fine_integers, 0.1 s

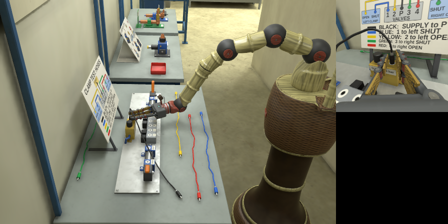R 927 176 959, 86 50 -8, 50 -87 0, 23. Base. Camera 519 1502 1880, 13 -83 -54, -98 -18 3
92660,17575,95920,-20095,-5345,-18524,2318,0,0,0

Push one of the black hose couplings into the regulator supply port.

92749,17595,95892,-20123,-5346,-18491,2549,4,2,2
